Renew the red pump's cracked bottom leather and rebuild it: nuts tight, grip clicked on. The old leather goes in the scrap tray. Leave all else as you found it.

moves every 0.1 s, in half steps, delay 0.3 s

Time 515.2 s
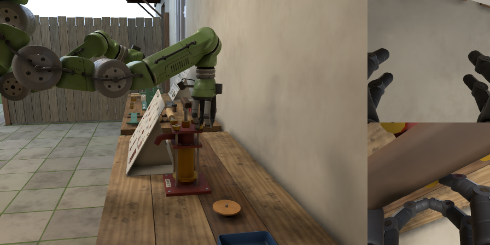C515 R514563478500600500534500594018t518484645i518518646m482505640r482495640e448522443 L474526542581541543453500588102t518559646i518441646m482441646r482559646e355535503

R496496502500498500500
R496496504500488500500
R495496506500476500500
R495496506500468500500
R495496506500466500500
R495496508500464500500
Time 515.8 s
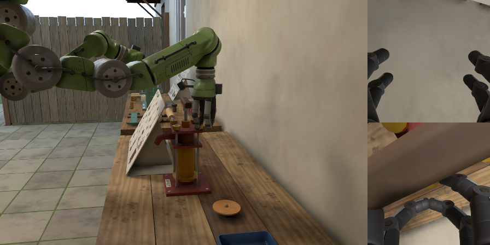C515 R514563478500600500531500595017t518484645i518518646m482505641r482496641e448522443 L474526542581541543453500588102t518559646i518441646m482441646r482559646e355535503

R493496507500464500500
R493496507500464500500
R493498505500464500500
R493498505502464500500
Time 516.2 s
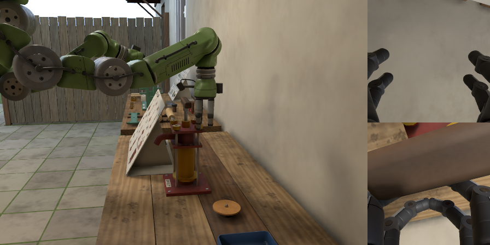C515 R515563479500600500509500600017t520484645i518518646m482505641r482496641e448520443 L474526542581541543453500588102t518559646i518441646m482441646r482559646e355535503

R491498505502464500500
R491498505500464500500
R491498505500466502500
R494498503500478502500
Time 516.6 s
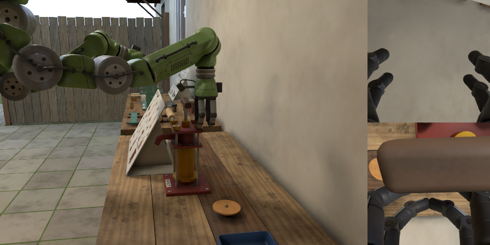C515 R514563480500600500484500599017t519484645i518518646m482505641r482496641e448520444 L474526542581541543453500588102t518559646i518441646m482441646r482559646e355535503

hold
hold
R494496501500492500500t500528485i500459475m500472481r500528481
R494496503500486500500t500510496i500484494m500489495r500511495
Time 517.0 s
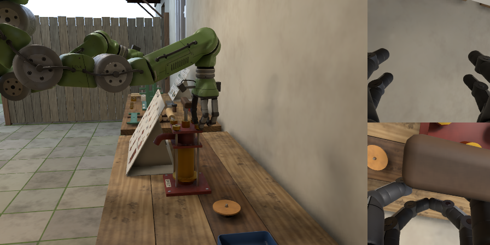C515 R514563481500600500463500593017t519484645i518518646m482505641r482496641e448518444 L474526542581541543453500588102t518559646i518441646m482441646r482559646e355535503

R494498501500494500500t500499500i500500501m500500501r500500501
R494498499500508500500t500499500i500501500m500501500r500499500
R496498496500524500500t500500499i500502500m500501499r500499499
R499498494500534500500t500500499i500502499r500499499
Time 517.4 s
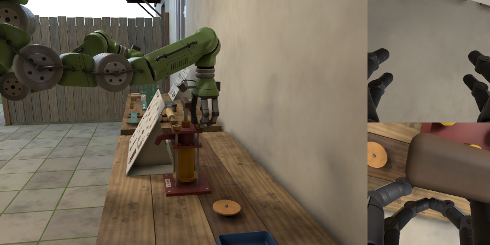C515 R514563482500600500458500591018t519483646i518518646m482505641r482495641e448518444 L474526542581541543453500588102t518559646i518441646m482441646r482559646e355535503

R499498492500540500500t500501499m500500499
R503498490500538500500i500501500
R516498483i500499501
R524496476500504500500t500502500
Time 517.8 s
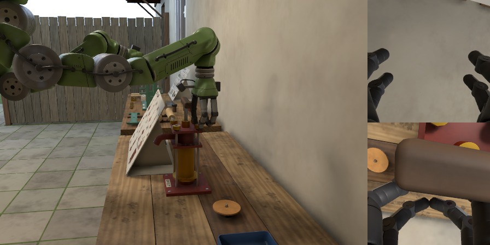C515 R514563481500600500471500596024t519480646i518520646m482507642r482493642e448519444 L474526542581541543453500588102t518559646i518441646m482441646r482559646e355535503

R495498469i500498500
R458500474t500502500i500495498
R453502510t500501500i500490497
R478500546i500485496
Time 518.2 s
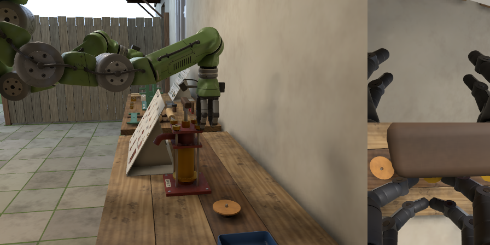C515 R517563478499600500487500599028t519481645i518525648m482508641r482492642e450519442 L474526543581541543453500588102t518559646i518441646m482441646r482559646e355535503

R519496554500498500500i500489497
R549498533t500499500i500499500m500506502r500494502
R547500490t499508498i500502501
R520502454t499513497i500503501
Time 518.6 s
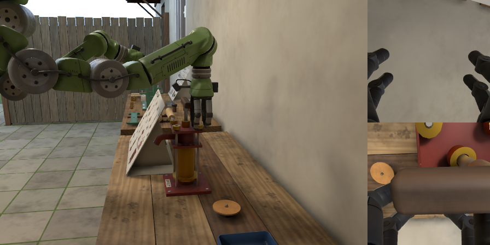C515 R511563481500600500487500599023t519481646i518520646m482508641r482492642e447521444 L473526542581541543453500588102t518559646i518441646m482441646r482559646e355535503

R475500443t500507498i500502501m500503501r500497501
R443494465t500500501i500502501m500505502r500495502
R443498509t500497501m500505502
R472498544i500489498
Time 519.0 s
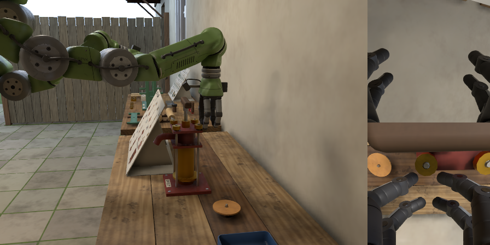C515 R519564480499600500486500599021t519481646i518519646m482513643r482487643e452516444 L474527543580541543453500588102t518559646i518441646m482441646r482559646e355535503

R519496554i500492498
R553500535t500499500i500498499m500502501r500498501
R551500491
R522502454t499512498
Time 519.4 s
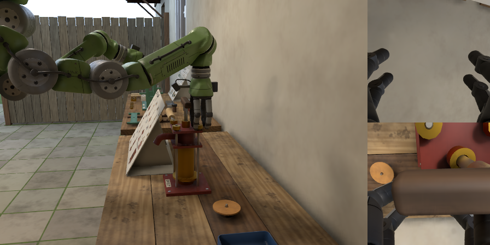C515 R510563481500600500486500599026t519481646i518522647m482517645r482483645e446522444 L473526542581540543453500588102t518559646i518441646m482441646r482559646e355535503

R475500442r500499500
R441494462t500501500m500501500r500498500
R443496509t500498500
R472498546i500488498
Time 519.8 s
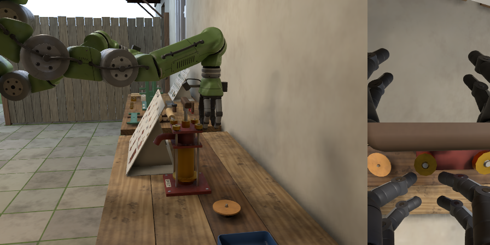C515 R519563480499600500486500599025t519479646i518520646m482519646r482481646e452516444 L475527543580541543453500588102t518559646i518441646m482441646r482559646e355535503

R521496554i500492498
R553500533i500498500m500501501
R551500489t499506499
R520502454t499511498
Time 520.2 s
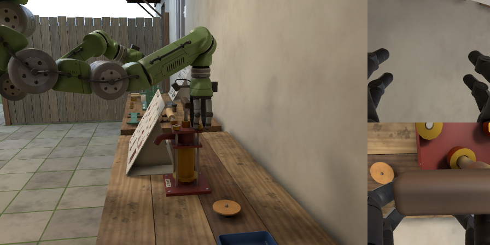C515 R510563481500600500486500599027t519480646i518522647m482520646r482480646e446522444 L473526542581540543453500588102t518559646i518441646m482441646r482559646e355535503

R475500443i500501500
R443494463t500501500
R445496509t500499500i500496499
R474498546i500488498
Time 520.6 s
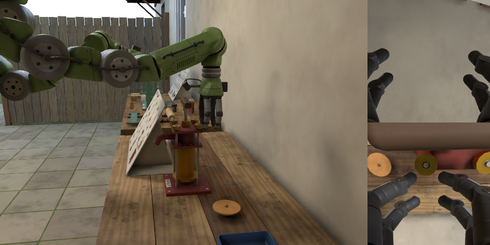C515 R519563480499600500486500599025t519479647i518520646m482521647r482479646e452517444 L475527543580541543453500588102t518559646i518441646m482441646r482559646e355535503

R519496554i500492498
R553502533i500498500
R549500488
R520500452t499511498
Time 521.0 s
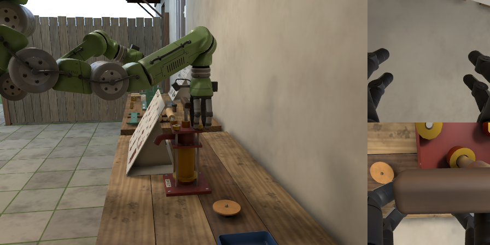C515 R511562482500600500486500599028t519477647i518521647m482521647r482479646e448520446 L473526542581540543453500588102t518559646i518441646m482441646r482559646e355535503

R475498443
R443494465t500501500
R445498511
R474498546t500499500i500488497
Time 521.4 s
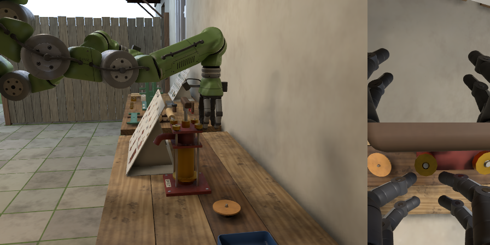C515 R519563480499600500486500599026t519479646i518521647m482521647r482479646e452517444 L475527543580541543453500588102t518559646i518441646m482441646r482559646e355535503

R519498554i500492498
R553500539i500498499
R548500522i500501500
Rt499512498
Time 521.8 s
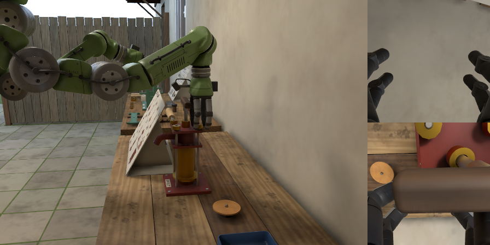C515 R511562481500600500486500599026t518480646i518522647m482521647r482479646e447523444 L473526542581540543453500588102t518559646i518441646m482441646r482559646e355535503

Rt500510498
Rt500503500
Rt500499500
hold
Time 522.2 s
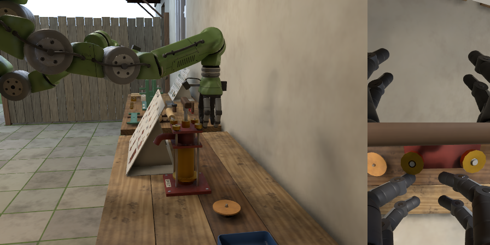C515 R519563486499600500486500599026t518478647i518521646m482521647r482479646e453514448 L475527542580541543453500588102t518559646i518441646m482441646r482559646e355535503

Rt500498501
R497500494t500497501
hold
Rt501498500
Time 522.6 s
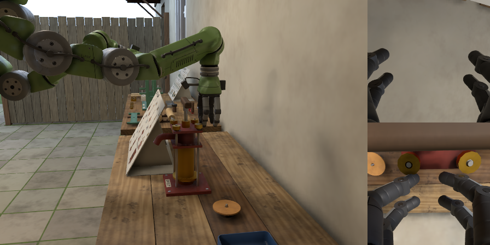C515 R518562487500600500486500599024t518481646i518521646m482521647r482479646e452515448 L473526543581541543453500588102t518559646i518441646m482441646r482559646e355535503

Rt501498500
hold
R497498490
R498498462
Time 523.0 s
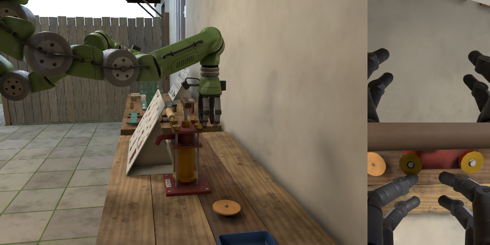C515 R518563486500600500486500599026t518479647i518521646m482521647r482479646e452516448 L474526543581541543453500588102t518559646i518441646m482441646r482559646e355535503

R494498435
R470498437
R447498463t500501500
R451502510i500490499
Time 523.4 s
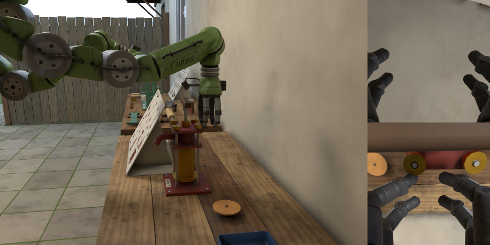C515 R518563483500600500486500599026t519479647i518521646m482521647r482479646e452517446 L474526543581541543453500588102t518559646i518441646m482441646r482559646e355535503

R480500546i500484498
R521496556i500490498e527446537 Le504502500
R551500533i500498499
R545498488
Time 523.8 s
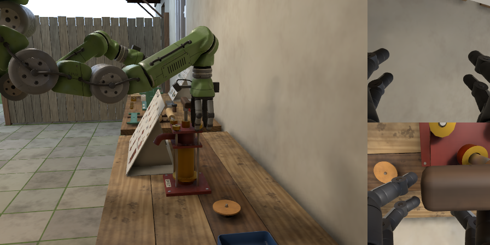C515 R510562479500600501487499599029t519479647i518524647m482521647r482479646e447524444 L473526542581541543453500588102t518559646i518441646m482441646r482559646e355535503

R519500449t499510498i500502501
R475500443
R445496465t500501500
R445500507t500499500i500492498
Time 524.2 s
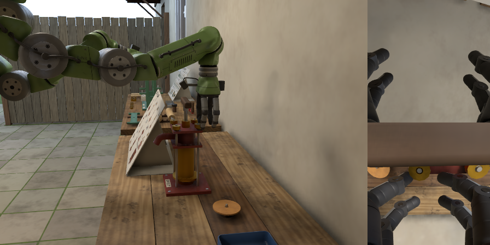C515 R517562482499600500486500599027t519476647i518519646m482521647r482479646e452515446 L474526542581541543453500588102t518559646i518441646m482441646r482559646e355535503

R474498544i500486497
R519498554i500490497e527452537 Le506502501
R553500535i500498499
R549500488i500501500
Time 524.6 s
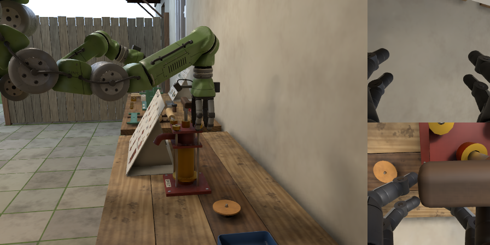C515 R511563477500600501487499599031t519480647i518527648m482521647r482479646e446524441 L474526543581541543453500588102t518559646i518441646m482441646r482559646e355535503

R520500452t499509498i500502501
R475500442t499505499
R443494465t500501500
R443498509
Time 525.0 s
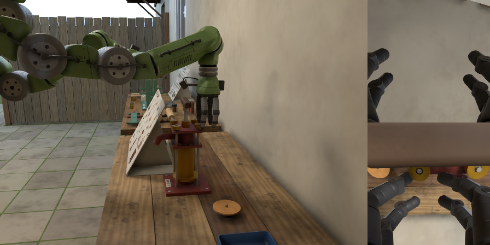C515 R517562483499600500486500599028t519476647i518519646m482521647r482479646e452514446 L474526542581541543453500588102t518559646i518441646m482441646r482559646e355535503

R474498546i500486497
R521498554i500491498
R553504533i500497499
R549502488t499504499i500501500
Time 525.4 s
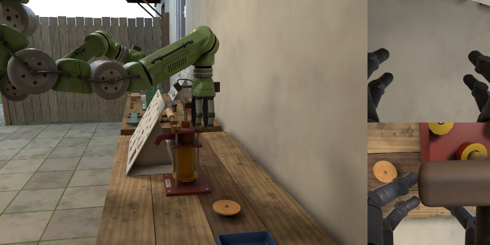C515 R511563477500600501487499599031t519480646i518527648m482521647r482479646e445523441 L474526543581541543453500588102t518559646i518441646m482441646r482559646e355535503

R520500452t499509498
R475498442t499505499
R443494463t500501500
R443498509i500492499
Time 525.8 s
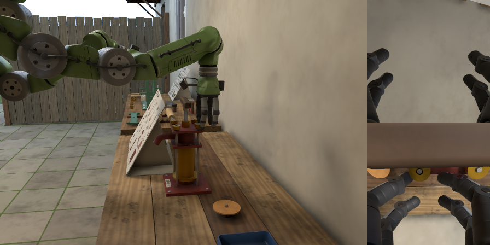C515 R517562482499600500486500599027t519476647i518519646m482521647r482479646e452515446 L474526542581541543453500588102t518559646i518441646m482441646r482559646e355535503

R474498546t500499500i500486498
R521498554
R555502533i500498499
R549502486500508500500i500501500
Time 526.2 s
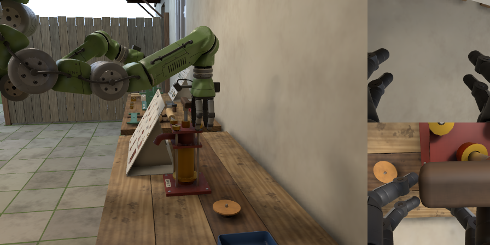C515 R511562477500600501487499599031t518480647i518527647m482521647r482479646e446523441 L474526543581541543453500588102t518559646i518441646m482441646r482559646e355535503

R520502452502518498500t499509498
R484498460502524498500
R461494492502524498500t500501500
R465494507500516500500t500499500
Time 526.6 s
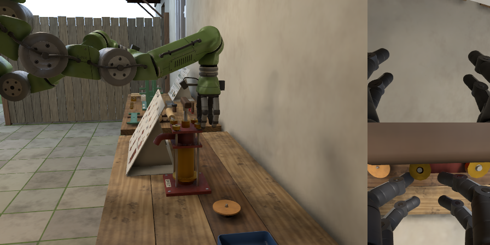C515 R518562482499600499488501599027t518477647i518519646m482521647r482479646e452515446 L474526542581541543453500588102t518559646i518441646m482441646r482559646e355535503

hold
hold
R502502500
Ri500498500
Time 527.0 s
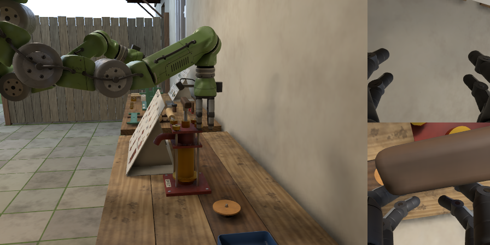C515 R514562479500600501504499600027t518480646i518523647m482521647r482479646e448522443 L473526542581541543453500588102t518559646i518441646m482441646r482559646e355535503

hold
Rm500499500
Rt500504501i500499500m500495500r500504501
hold
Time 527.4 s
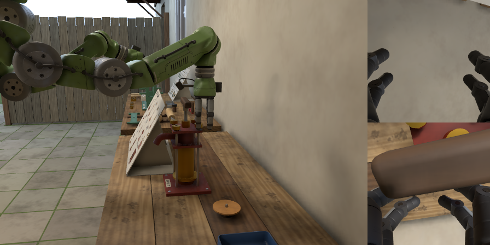C515 R514563479500600500504500600026t518479646i518521647m482521647r482479646e448521443 L474526543581541543453500588102t518559646i518441646m482441646r482559646e355535503

Rt500505500i500500499m500494500r500505500
Rt500506500m500495500r500506500
Rt500509496i500485495m500488495r500513495
Rt500516492i500473489m500478488r500523488
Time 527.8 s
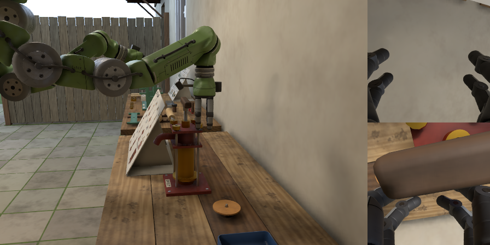C515 R513562479500600500504500600023t518482647i518522647m482517647r482482647e448521443 L474526542581541543453500588102t518559646i518441646m482441646r482559646e355535503

Rt500521489i500465484m500473484r500527484
Ri500467484m500480488r500520488
Rt500522489i500467484m500480489r500520489
hold
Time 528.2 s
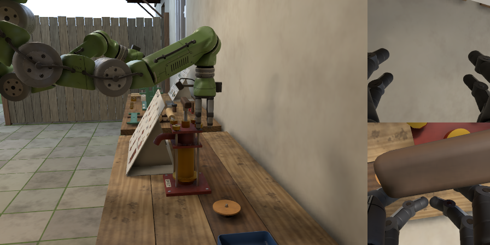C515 R514563479500600500504500600019t518485646i518520646m482506643r482494643e448521443 L474526542581541543453500588102t518559646i518441646m482441646r482559646e355535503

R498496498
R498494498
R498492500500494500500
R496494500500488500500
R496496502500478500500
